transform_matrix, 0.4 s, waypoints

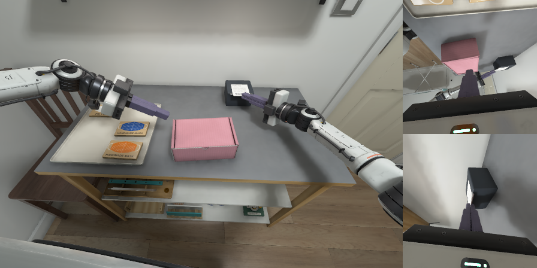R 747 -85 83, 67 72 -19, -24 -3 -97, 0. L 516 192 143, 20 -80 -57, 98 22 4, 0. Base. Camera 147 12 501, 65 10 -76, 16 -99 0
right matrix: 0.703 -0.237 0.671 0.747 -0.696 -0.031 0.718 -0.085 -0.149 -0.971 -0.186 0.083; gripper: 0.000
left matrix: -0.095 0.975 0.199 0.516 0.562 0.217 -0.798 0.192 -0.821 0.036 -0.569 0.143; gripper: 0.000
base: 0.000 0.000 0.000

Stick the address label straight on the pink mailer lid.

right matrix: 0.702 -0.239 0.671 0.741 -0.696 -0.031 0.717 -0.085 -0.151 -0.971 -0.188 0.123
left matrix: -0.095 0.975 0.199 0.516 0.562 0.217 -0.798 0.191 -0.821 0.036 -0.569 0.144
